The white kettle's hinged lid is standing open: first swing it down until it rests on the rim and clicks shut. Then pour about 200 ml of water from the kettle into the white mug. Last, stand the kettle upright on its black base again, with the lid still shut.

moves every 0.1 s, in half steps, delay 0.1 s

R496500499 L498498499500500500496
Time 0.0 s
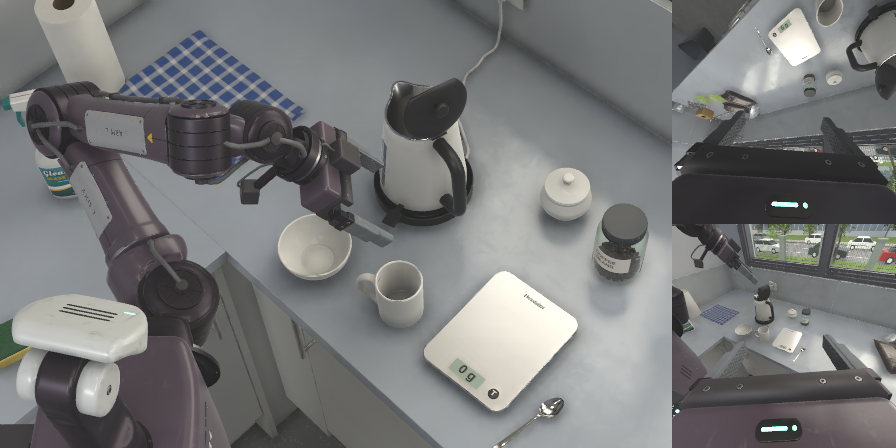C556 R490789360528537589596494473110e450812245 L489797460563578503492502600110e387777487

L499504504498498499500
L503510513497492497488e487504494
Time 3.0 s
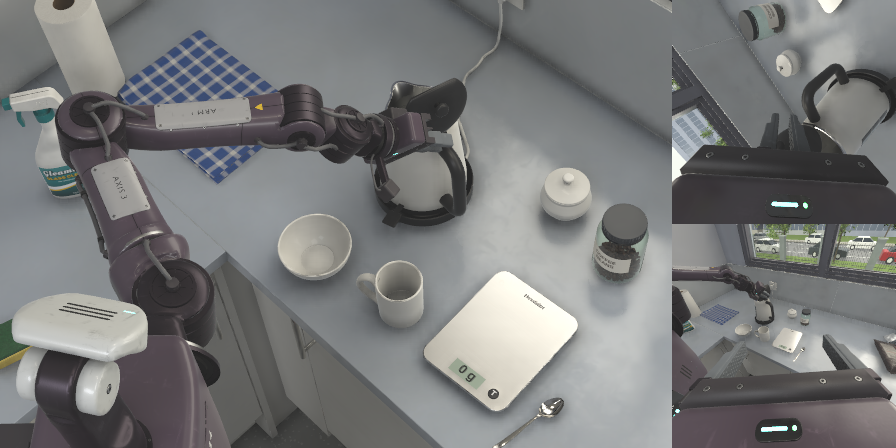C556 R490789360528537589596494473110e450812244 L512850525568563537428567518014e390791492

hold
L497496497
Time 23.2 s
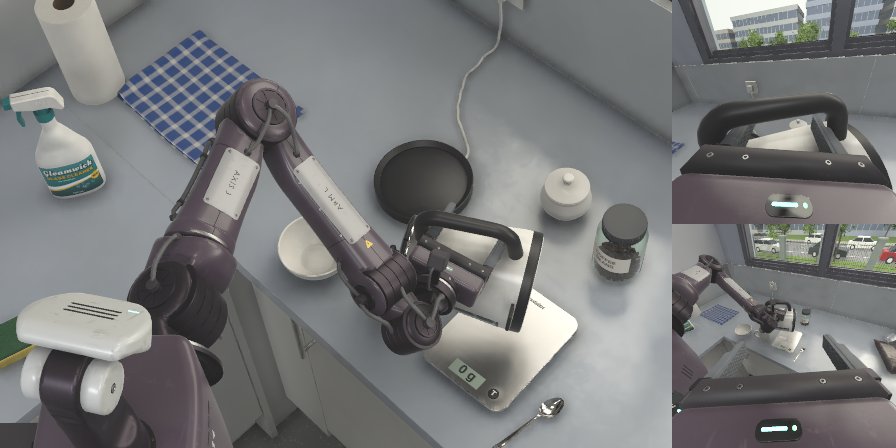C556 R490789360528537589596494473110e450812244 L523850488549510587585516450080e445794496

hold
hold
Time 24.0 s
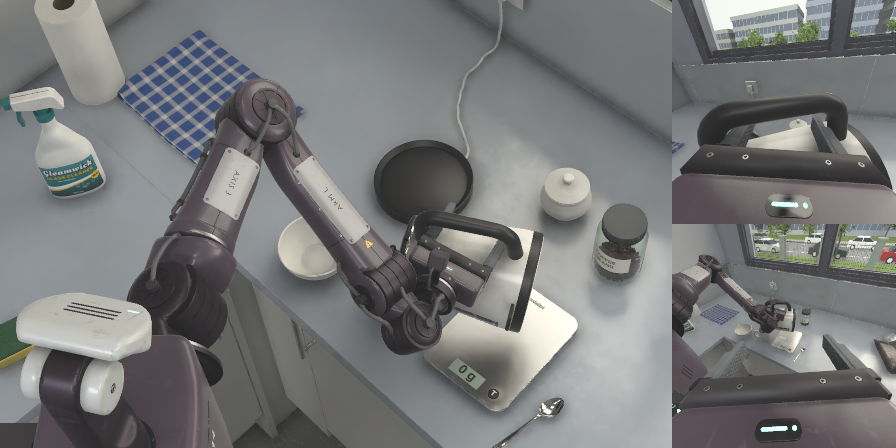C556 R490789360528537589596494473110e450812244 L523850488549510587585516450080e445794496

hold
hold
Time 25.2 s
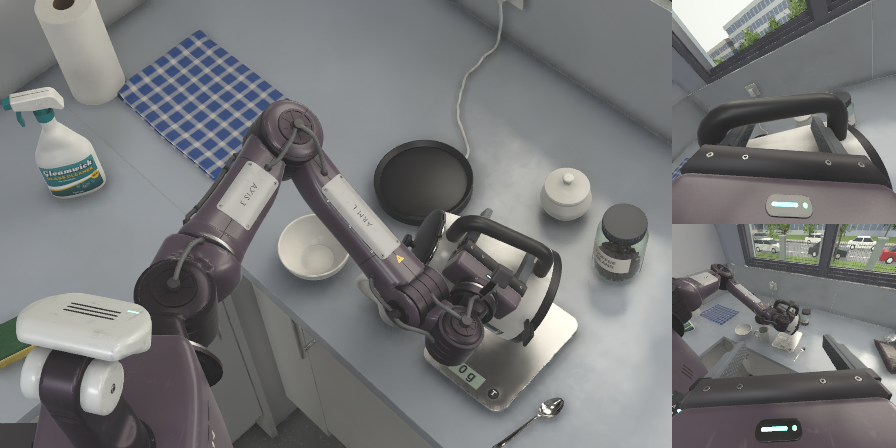C556 R490789360528537589596494473110e450812244 L535853484543519588572551454080e453802493

hold
hold
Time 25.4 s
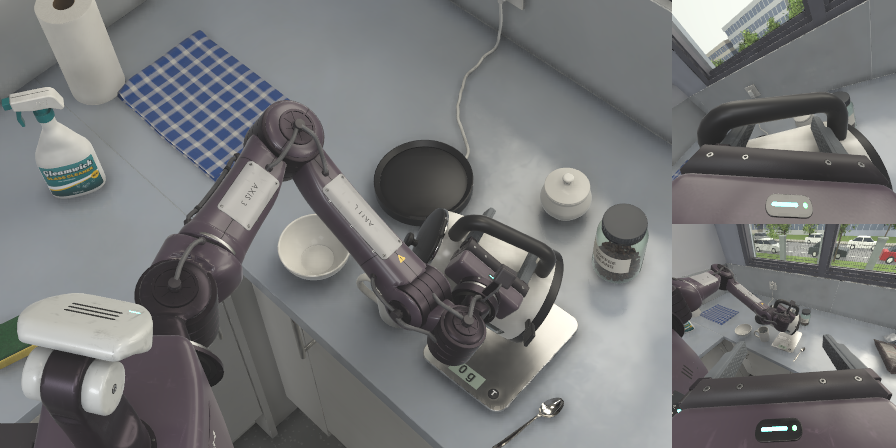C556 R490789360528537589596494473110e450812244 L535853484543518588572552454080e454803493

hold
hold
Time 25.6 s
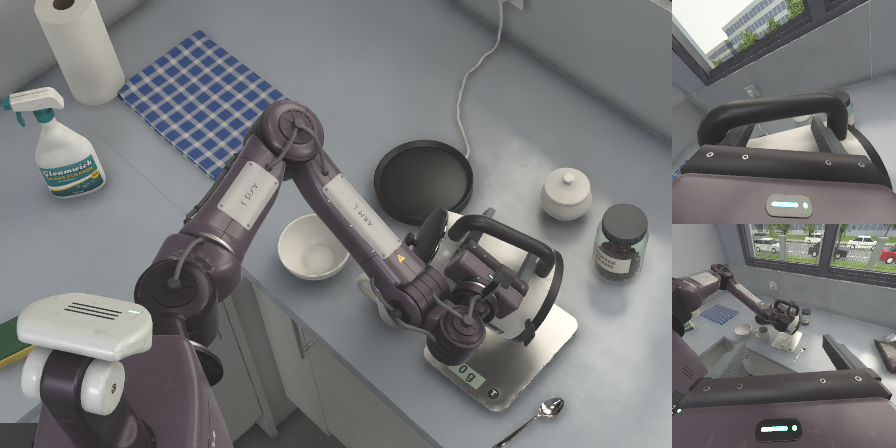C556 R490789360528537589596494473110e450812244 L535853484543518588572551454080e454802493

hold
hold
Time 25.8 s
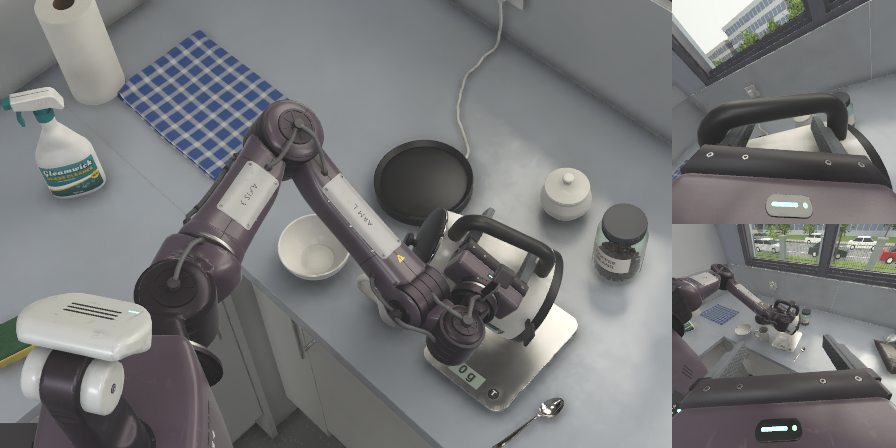C556 R490789360528537589596494473110e450812244 L535853484544518588572551454080e454802493

hold
hold
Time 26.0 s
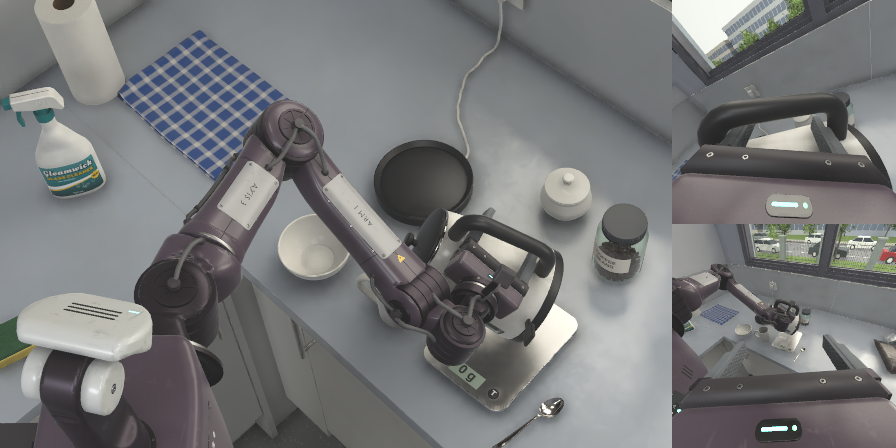C556 R490789360528537589596494473110e450812244 L535853484544518588572551454080e454802493

hold
hold
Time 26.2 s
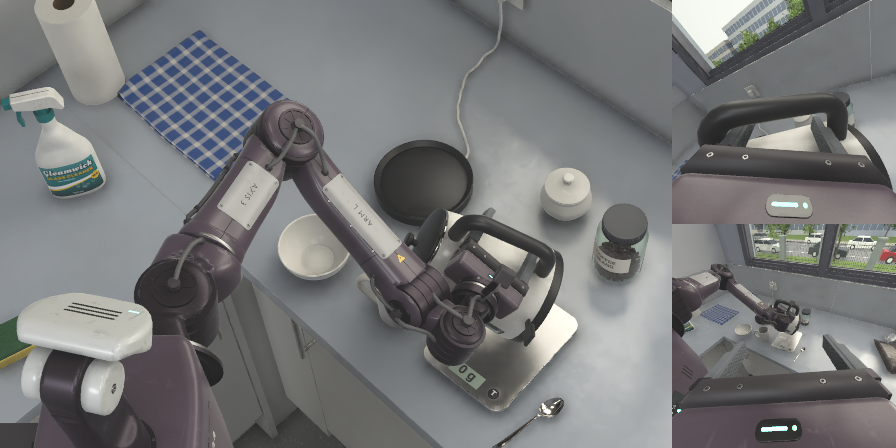C556 R490789360528537589596494473110e450812244 L535853484544518588572551454080e454802493

hold
hold
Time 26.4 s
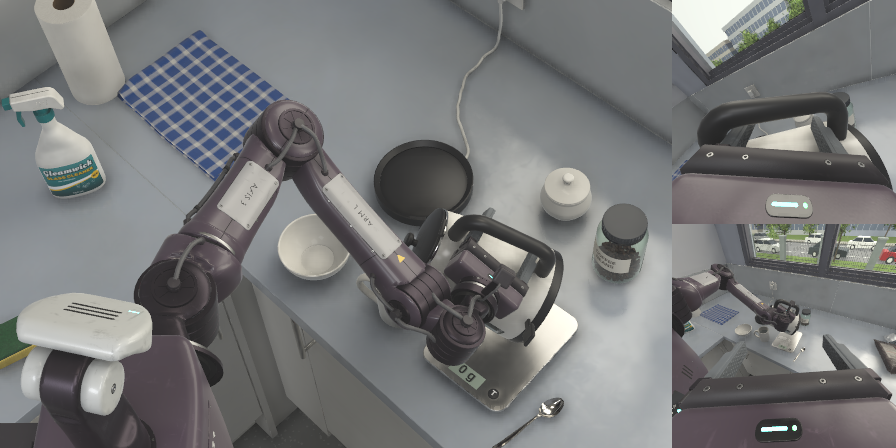C556 R490789360528537589596494473110e450812244 L535853484544518588572551454080e454802493

hold
hold
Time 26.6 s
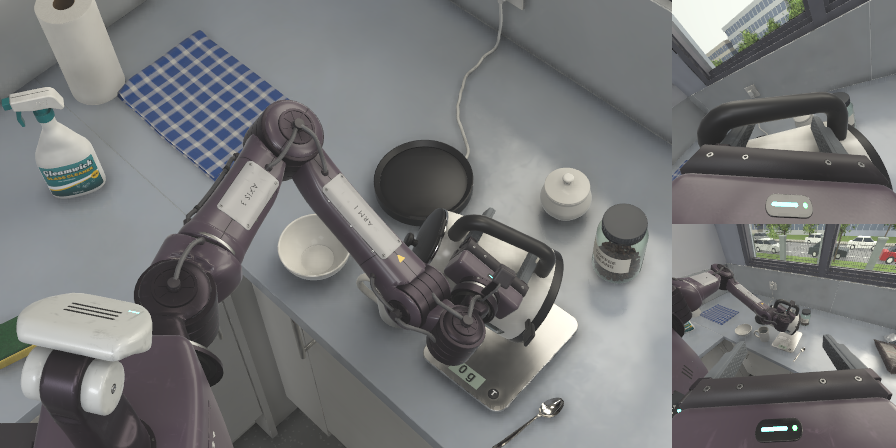C556 R490789360528537589596494473110e450812244 L535853484544518588572551454080e454802493

hold
hold
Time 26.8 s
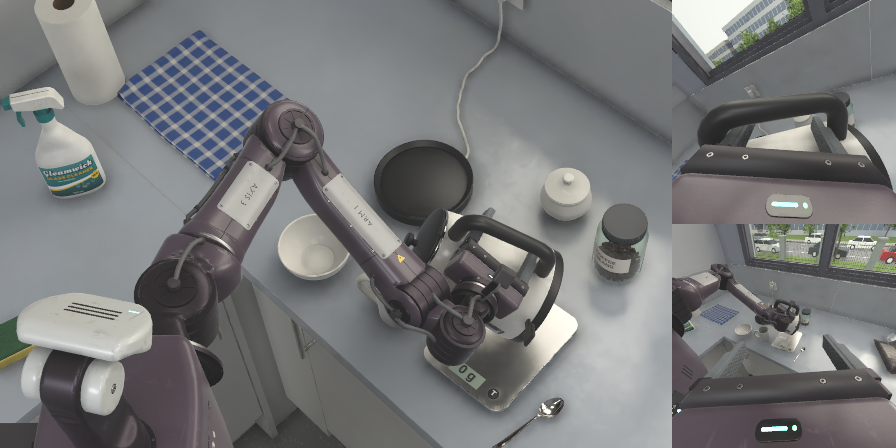C556 R490789360528537589596494473110e450812244 L535853484544518588572551454080e454802493

hold
hold
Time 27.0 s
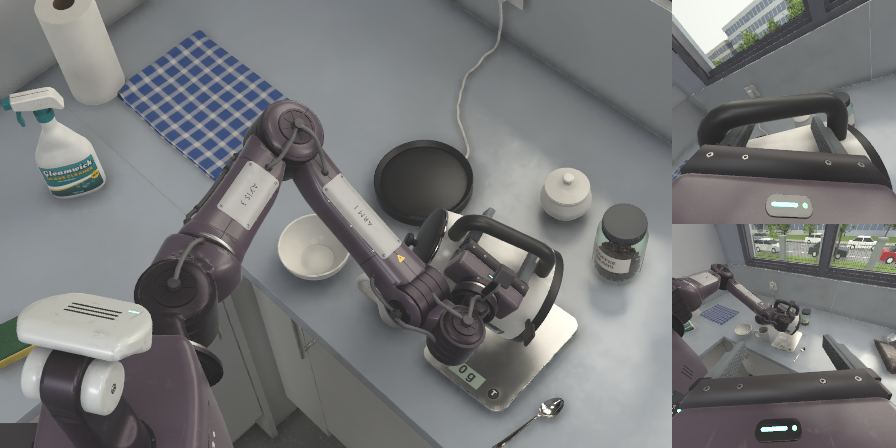C556 R490789360528537589596494473110e450812244 L535853484544518588572551454080e454802493

hold
hold
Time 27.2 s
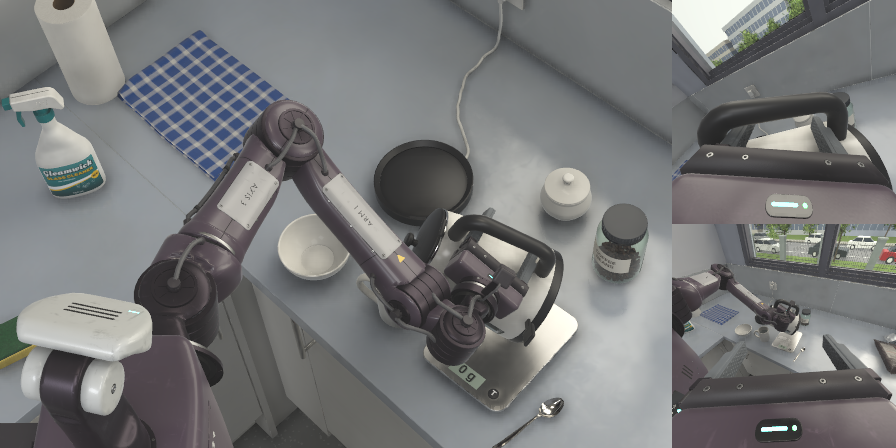C556 R490789360528537589596494473110e450812244 L535853484544518588572551454080e454802493

hold
hold
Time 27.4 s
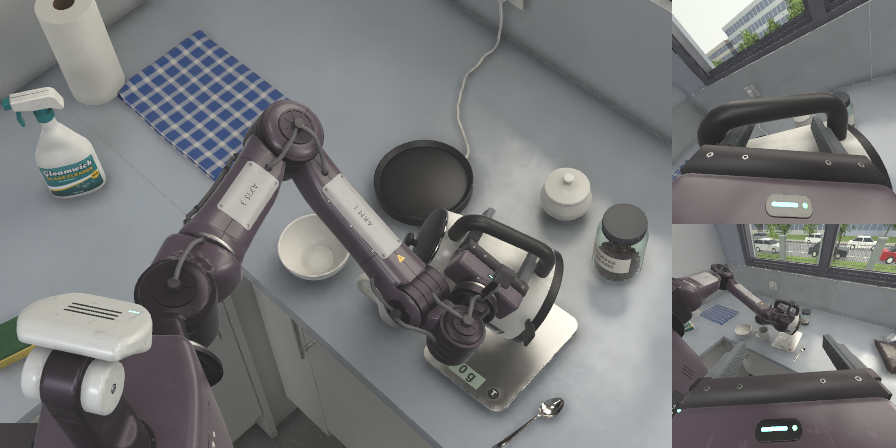C556 R490789360528537589596494473110e450812244 L535853484544518588572551454080e454802493

hold
hold
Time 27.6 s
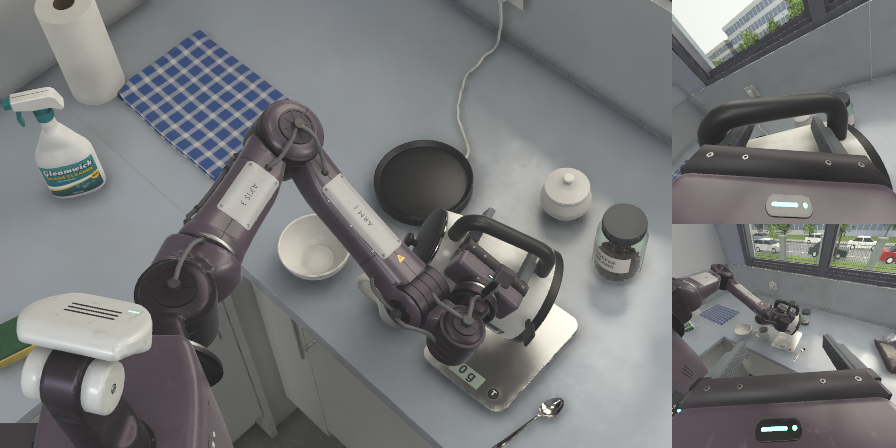C556 R490789360528537589596494473110e450812244 L535853484544518588572551454080e454802493

hold
hold
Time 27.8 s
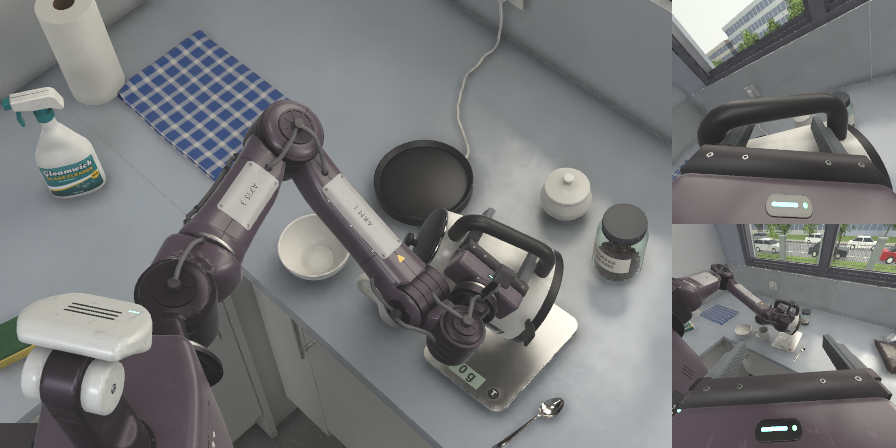C556 R490789360528537589596494473110e450812244 L535853484544518588572551454080e454802493

hold
hold
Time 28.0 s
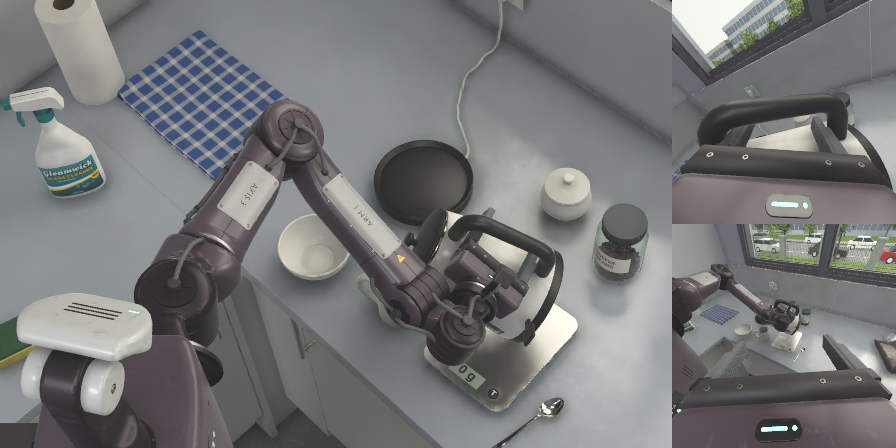C556 R490789360528537589596494473110e450812244 L535853484544518588572551454080e454802493

hold
hold
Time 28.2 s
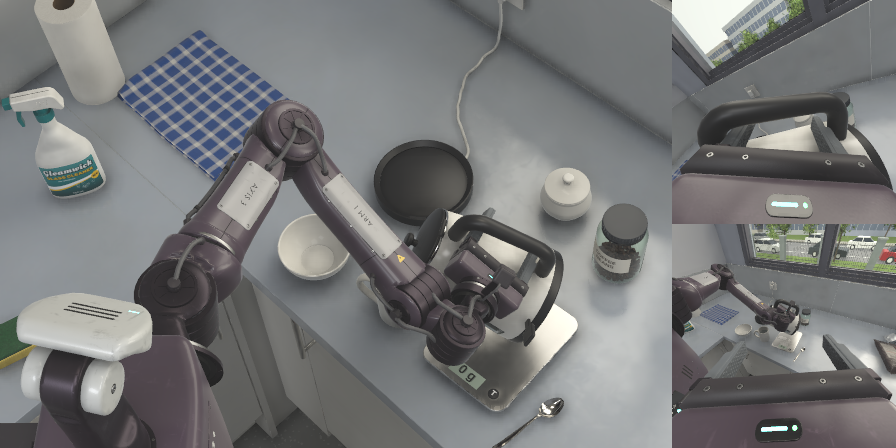C556 R490789360528537589596494473110e450812244 L535853484544518588572551454080e454802493

hold
hold
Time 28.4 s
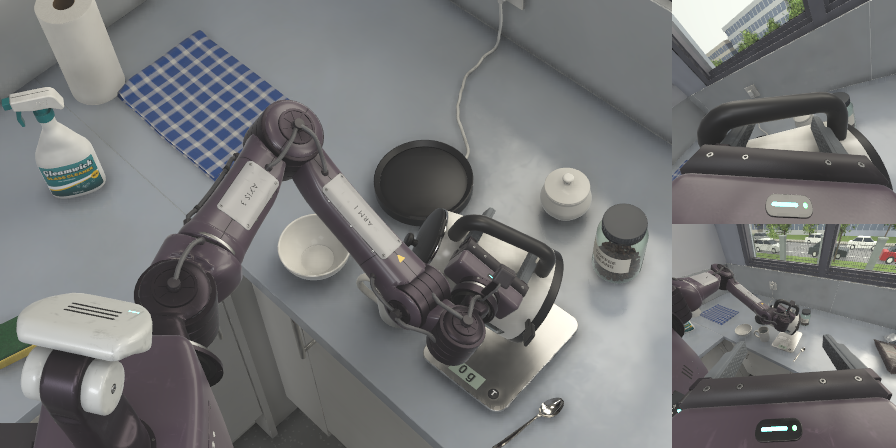C556 R490789360528537589596494473110e450812244 L535853484544518588572551454080e454802493

hold
hold
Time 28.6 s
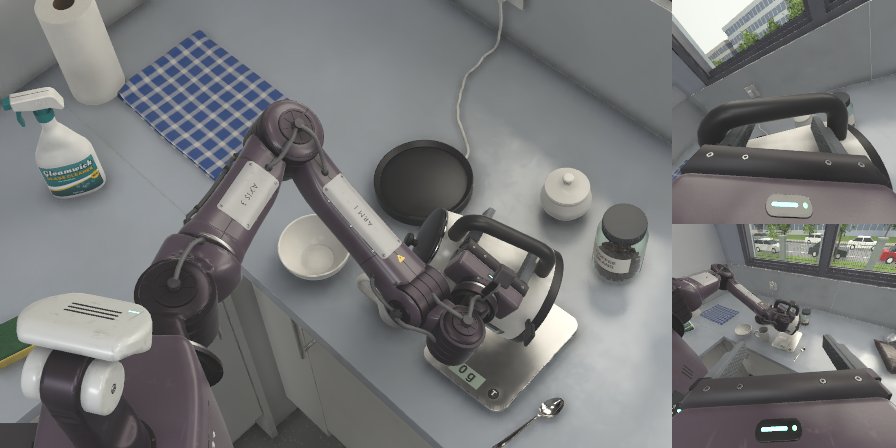C556 R490789360528537589596494473110e450812244 L535853484544518588572551454080e454802493

hold
hold
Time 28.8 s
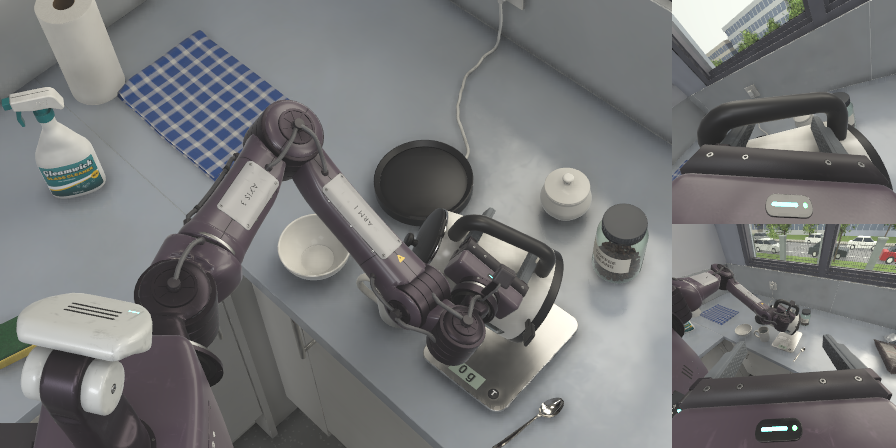C556 R490789360528537589596494473110e450812244 L535853484544518588572551454080e454802493

hold
hold
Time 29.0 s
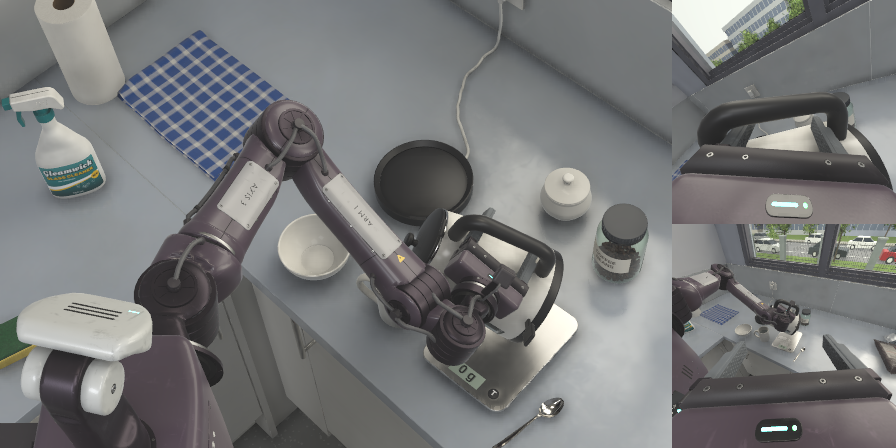C556 R490789360528537589596494473110e450812244 L535853484544518588572551454080e454802493

hold
hold
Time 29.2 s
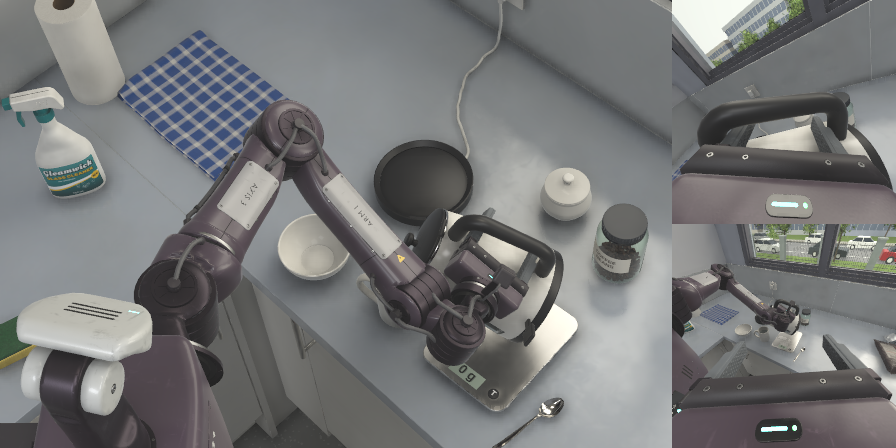C556 R490789360528537589596494473110e450812244 L535853484544518588572551454080e454802493

hold
hold
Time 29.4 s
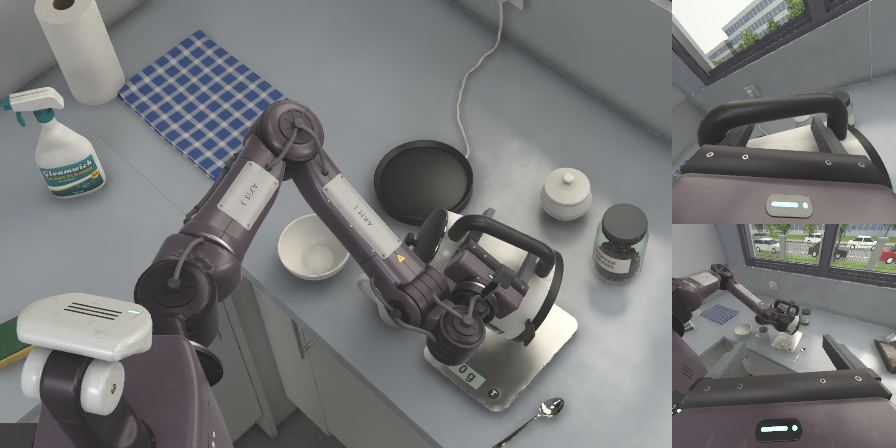C556 R490789360528537589596494473110e450812244 L535853484544518588572551454080e454802493

hold
hold
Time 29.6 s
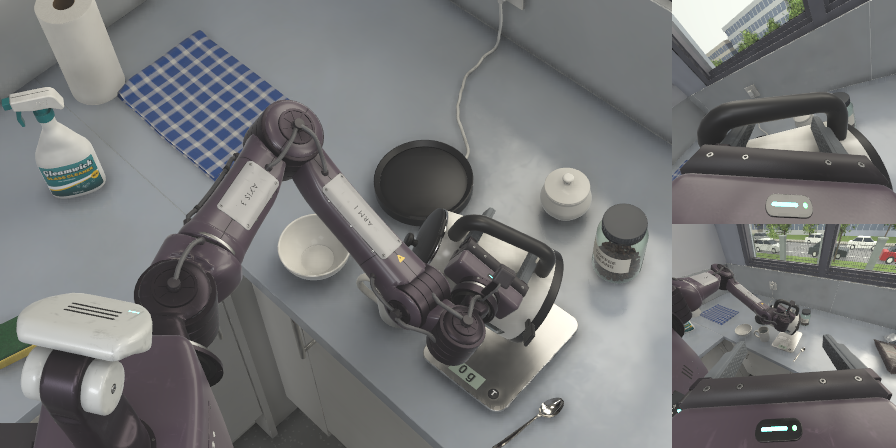C556 R490789360528537589596494473110e450812244 L535853484544518588572551454080e454802493

hold
hold
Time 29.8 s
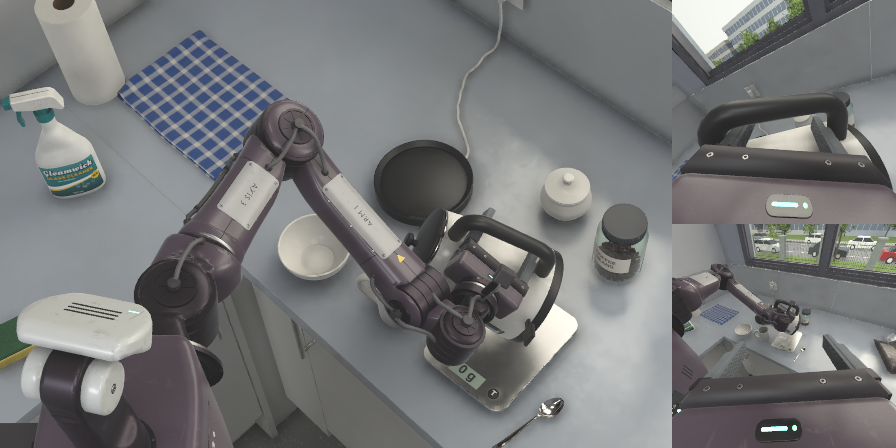C556 R490789360528537589596494473110e450812244 L535853484544518588572551454080e454802493

L498492508498498506500
L501492521497500512500
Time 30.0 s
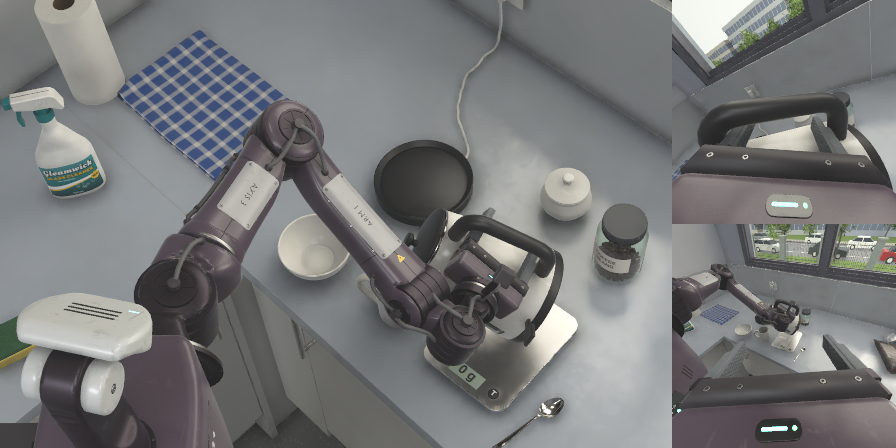C556 R490789360528537589596494473110e450812244 L535853484543519588572552454080e454802493

L501488534499506518500
L500484537506512524500
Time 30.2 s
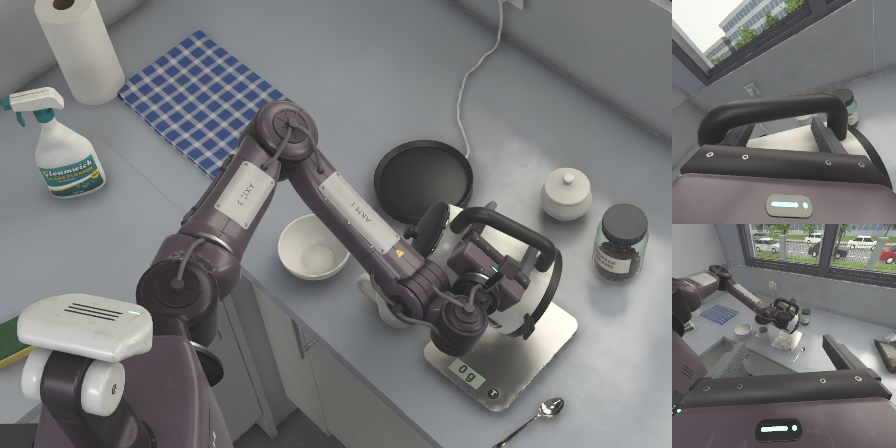C556 R490789360528537589596494473110e450812244 L536853488543522588568555453080e451803494

L498484537511514528500
L499488535511516528500
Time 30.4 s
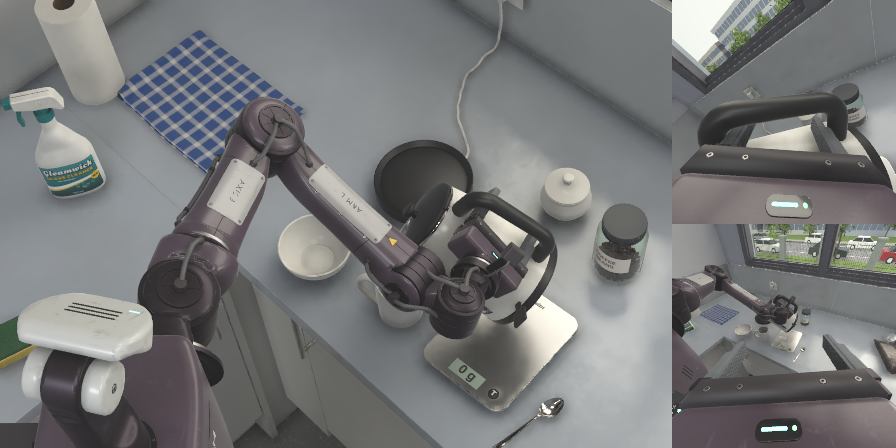C556 R490789360528537589596494473110e450812244 L536851493545525586560564451080e447803495

L497492534512518526500
L495494534514516525500
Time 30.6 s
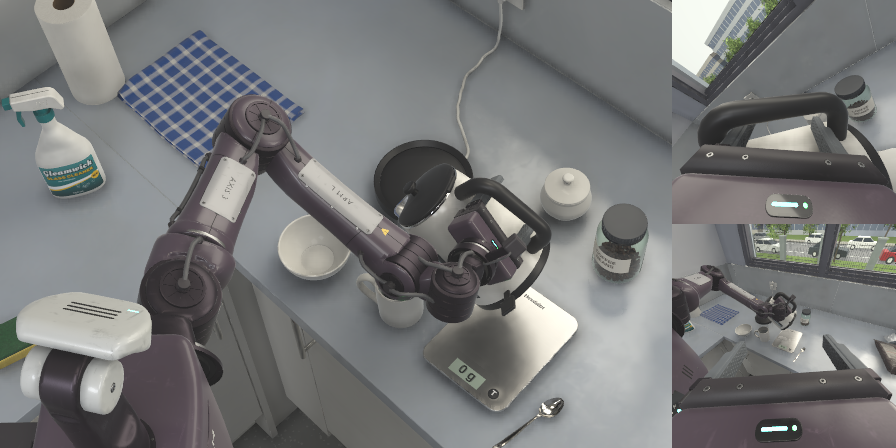C556 R490789361528537589596494473110e450812244 L536851497547526584549572450080e442803497

L494496523511512520500
L492496514508510515500
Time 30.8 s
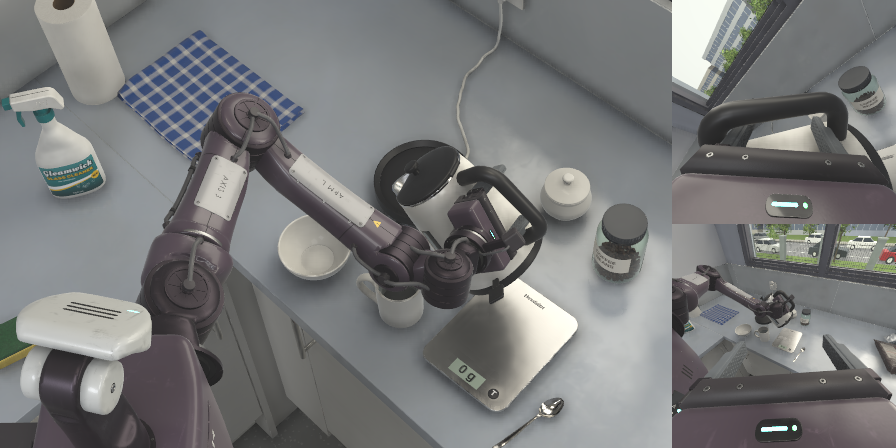C556 R490789360528537589596494473110e450812244 L536851501550526583540578451080e438803498

L492498508507508512500
L492498508506506510500e485510502
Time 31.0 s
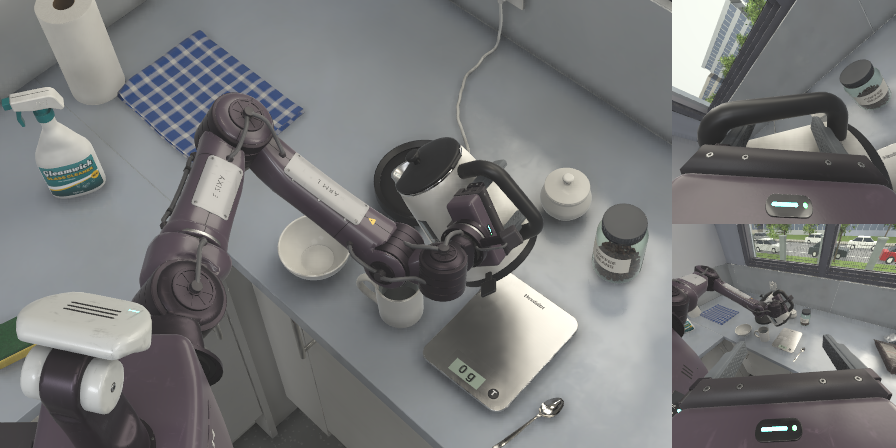C556 R490789361528537589596494473110e450812244 L536851503552526581534581452080e436803498

L491498510506506510500e481510503
L488500513509508513500e479500503
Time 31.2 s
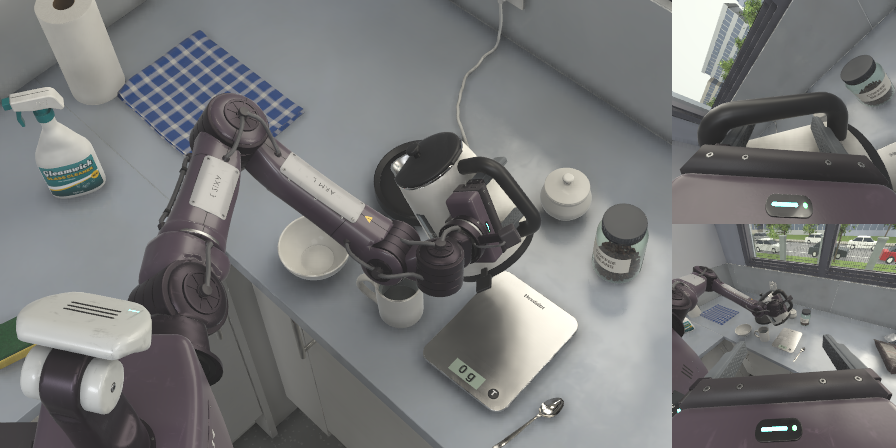C556 R490789360528537589596494473110e450812244 L536852505553527580530583453080e434804498

L492496514511508513500e482486504
L494496515509508513500e486476505
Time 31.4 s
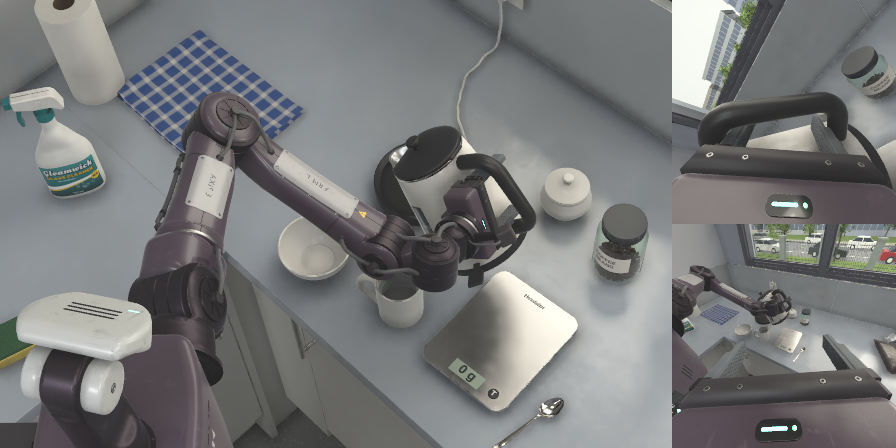C556 R490789360528537589596494473110e450812244 L535853507555526580525586455080e431803499

L494498513509508513500e495470503
L488508522514514518500e495456503
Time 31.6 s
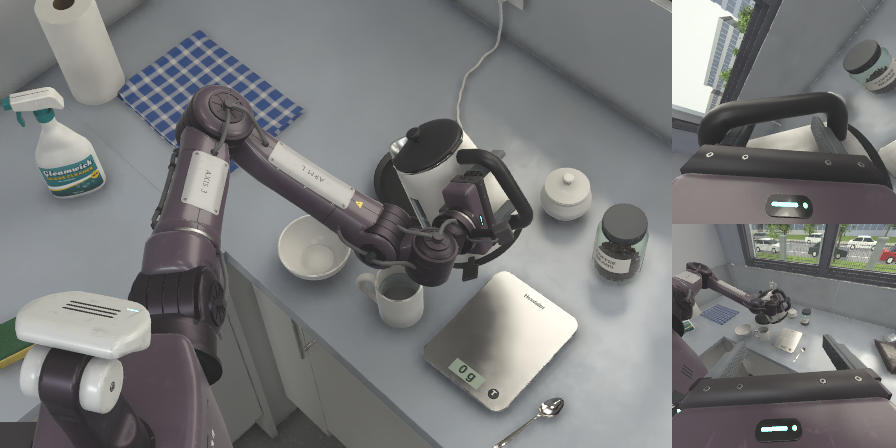C556 R490789361528537589596494473110e450812244 L534853509556526579520588456080e430800499

L485510533517518521500e496450499
L480518542519518522500
